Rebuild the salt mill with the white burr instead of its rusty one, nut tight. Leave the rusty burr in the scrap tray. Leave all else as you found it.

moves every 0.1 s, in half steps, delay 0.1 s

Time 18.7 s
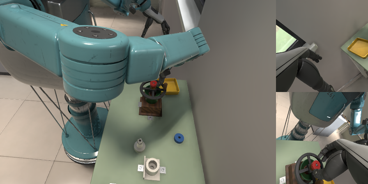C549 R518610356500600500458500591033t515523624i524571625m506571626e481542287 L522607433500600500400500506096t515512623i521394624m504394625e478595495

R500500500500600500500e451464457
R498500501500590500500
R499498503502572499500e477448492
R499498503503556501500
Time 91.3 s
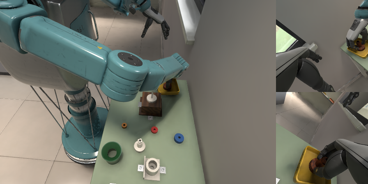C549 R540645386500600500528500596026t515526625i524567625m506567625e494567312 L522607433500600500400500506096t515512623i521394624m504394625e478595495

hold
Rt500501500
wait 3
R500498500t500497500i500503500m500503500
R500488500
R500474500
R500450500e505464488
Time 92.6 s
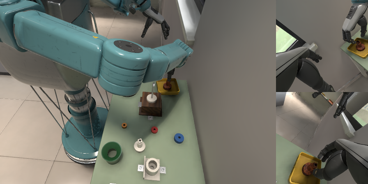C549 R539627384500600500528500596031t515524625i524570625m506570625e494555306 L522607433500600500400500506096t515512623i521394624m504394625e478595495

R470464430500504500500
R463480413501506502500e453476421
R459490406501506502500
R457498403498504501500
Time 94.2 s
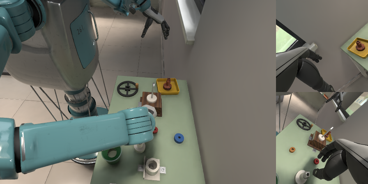C549 R507629308501600501541499591032t515524625i524570625m506570625e439552263 L522607433500600500400500506096t515512623i521394624m504394625e478595495

R492526482
R497516495
hold
hold
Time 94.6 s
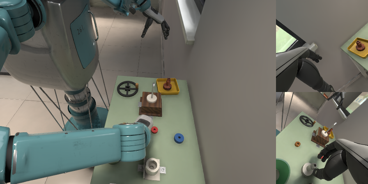C549 R506632307500600500542499591032t515524625i524570625m506570625e438552263 L522607433500600500400500506096t515512623i521394624m504394625e478595495

R500500500
R500502500
R500510500
R499522503
R497536504
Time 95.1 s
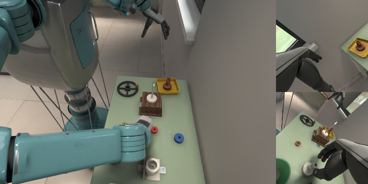C549 R506634307501600500542499591032t515524625i524570625m506570625e439553263 L522607433500600500400500506096t515512623i521394624m504394625e478595495

R499544503
R500542500e524504505
R500536500t500504500i500497500m500498500e519504505
R502526499t500510500i500492500m500492500
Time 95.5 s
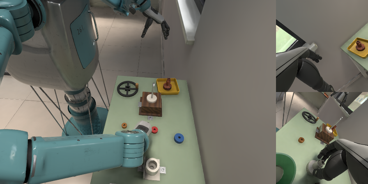C549 R506643307500600500542499591031t515524625i524569625m506570625e443555264 L522607433500600500400500506096t515512623i521394624m504394625e478595495

R498520501t500513500i500488500m500489500
Rt500505500i500492500m500489500
R500502500t500505500i499494500m500495500
Rt501504498i499498499m500500499
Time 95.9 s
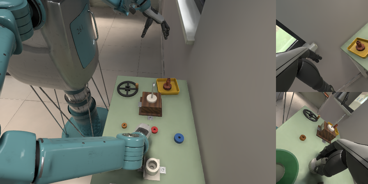C549 R506645307501600500542499591014t514531625i524560626m506560626e444556265 L522607433500600500400500506096t515512623i521394624m504394625e478595495

Rt502512496i499496498m500499498
Rt502515495i499495498m500497498
Rt501513496i499493498m500495498
R500498500
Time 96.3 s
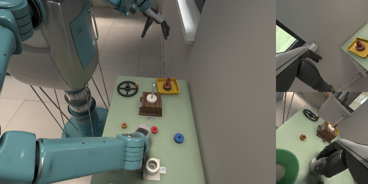C549 R506645307500600500542499591012t515534624i524562626m506561625e444556265 L522607433500600500400500506096t515512623i521394624m504394625e478595495

R500488500t501511497
R500472500
R501446502
R503420505
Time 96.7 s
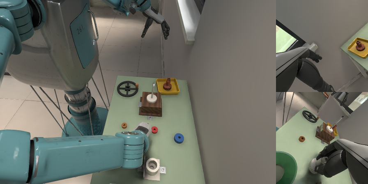C549 R506639307501600500541499591012t514534624i525561626m507561625e441554264 L522607433500600500400500506096t515512623i521394624m504394625e478595495

R502404508501502502500t502513496i498492497
R504396516501504502500t502515495i498491497m499494498
R507396528500508500500t503516494m499493497
R511400540500510500500i498491497
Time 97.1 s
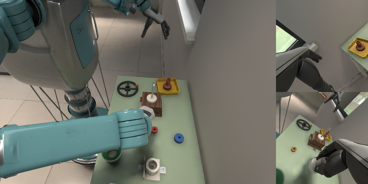C549 R507618311500600500544499590012t515534624i524561626m506560625e435549262 L522607433500600500400500506096t515512623i521394624m504394625e478595495

R513412557501512502500
R519428574501516502500t502516495i498490497
R523452590500520500500
R526474600500524500500e568486515
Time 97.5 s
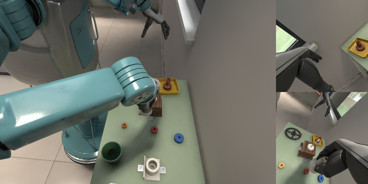C549 R510603325500600500554500584011t515534624i524561626m506560625e441547263 L522607433500600500400500506096t515512623i521394624m504394625e478595495

R527490606501524502500e584484524
R527498606502524499500e588484531
R524504596502524499500e585490537
R519508583502520499500e577496539
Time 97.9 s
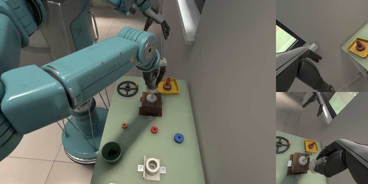C549 R516602347500600500568500574011t515534624i524561626m506560625e459544270 L522607433500600500400500506096t515512623i521394624m504394625e478595495

R512516558503514501500
R507518533503508501500
R504510511t501513496i498491497m500496498
R501504502t501510497i498492497m500497499
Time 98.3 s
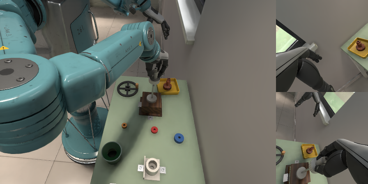C549 R518605356500600501573500569011t515534624i524561626m506560625e468545275 L522607433500600500400500506096t515512623i521394624m504394625e478595495

hold
hold
Rt501511497
hold
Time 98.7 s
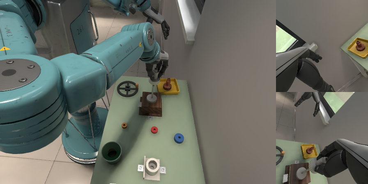C549 R518605356500600501573499569012t515534624i524561625m506561625e467545274 L522607433500600500400500506096t515512623i521394624m504394625e478595495

hold
R499500498
hold
hold
